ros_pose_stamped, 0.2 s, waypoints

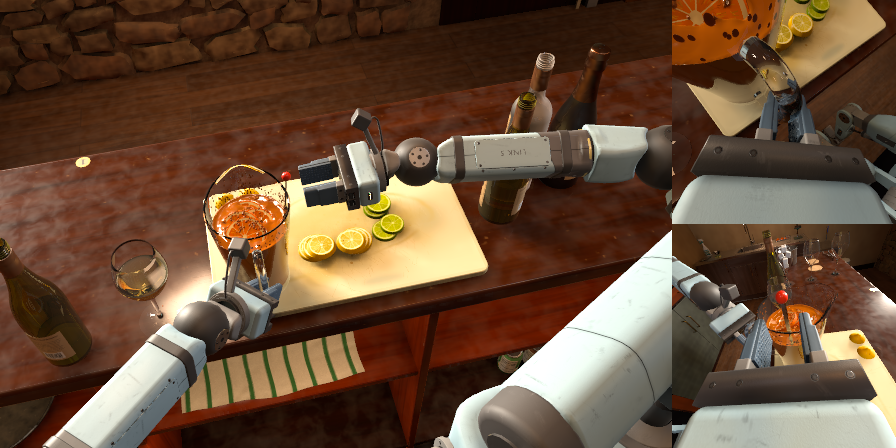R 557 257 1255, 2 100 -7, 100 -2 2, 36. L 462 354 1124, 60 -56 -57, -69 -72 -1, 16. Camera -114 349 1984, 62 -12 -77, -22 -97 -3
right_pose: {position: {x: 0.5574, y: 0.2567, z: 1.2546}, orientation: {x: -0.518, y: -0.516, z: -0.493, w: 0.471}}
right_gripper: {position: 0.0363}
left_pose: {position: {x: 0.4622, y: 0.3543, z: 1.1239}, orientation: {x: 0.821, y: -0.335, z: 0.432, w: 0.167}}
left_gripper: {position: 0.0159}

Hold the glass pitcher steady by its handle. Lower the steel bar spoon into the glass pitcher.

right_pose: {position: {x: 0.5511, y: 0.2202, z: 1.2756}, orientation: {x: -0.518, y: -0.517, z: -0.492, w: 0.472}}
left_pose: {position: {x: 0.4632, y: 0.3536, z: 1.1230}, orientation: {x: 0.824, y: -0.331, z: 0.426, w: 0.174}}
left_gripper: {position: 0.0439}
